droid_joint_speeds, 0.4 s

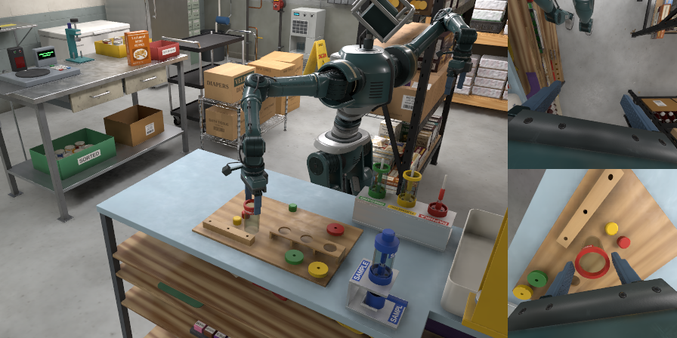R joints 82 119 -103 80 98 -71 -108, 120 -709 110, 0 0 -100, -93 38 0, 68. L joints -15 124 40 129 -51 84 -126, 304 246 351, 0 0 -100, -1 100 0, 110. Torso joints 485. Base. Camera 963 -1516 861, -64 61 -47, 69 73 1

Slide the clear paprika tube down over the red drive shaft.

[0.02, -0.04, -0.11, -0.04, 0.02, 0.09, -0.01, 0.41, 0.00, 0.00, 0.00, 0.00, 0.00, 0.00, 0.00, 0.00, 0.000, 0.000, 0.000, 0.000]
